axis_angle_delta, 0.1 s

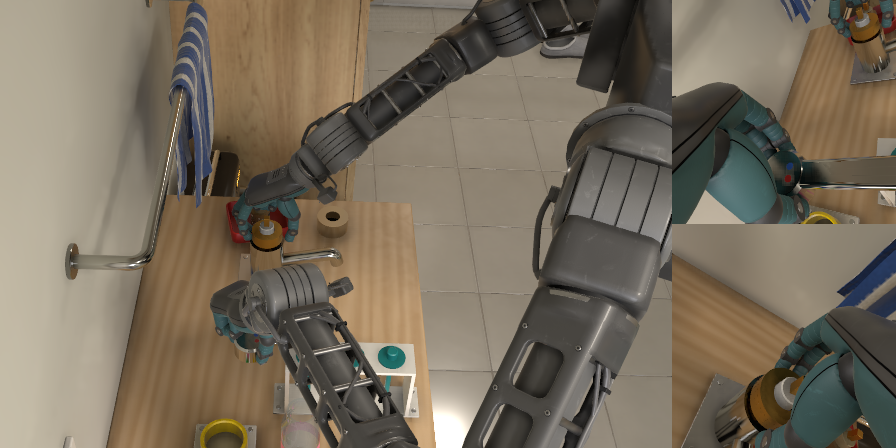R 548 -58 109, 0 -2 -100, 96 28 -1, 53, tips 15 12 125, 24 81 125, 6 81 126, -10 40 66. L 430 236 206, 0 0 -100, -88 47 0, 36, tips 16 -20 124, 24 -71 125, 6 -70 125, -10 -43 56. Base. Camera 60 919 1155, 26 -68 -68, -91 -40 5

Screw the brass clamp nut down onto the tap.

right position: 0.1 0.0 0.1; rotation: 0.02 0.01 1.00 20.6; gripper: 5.3; thumb: 0.0 0.1 0.0; index: 0.0 0.0 0.0; middle: 0.0 0.0 0.0; ring: 0.0 0.0 0.0
left position: 0.0 0.0 0.1; gripper: 2.0; thumb: 0.3 -3.4 -1.1; index: -0.2 1.8 -0.6; middle: 0.0 1.6 -0.6; ring: 0.0 0.1 0.0
base: 0.0 0.0 0.0
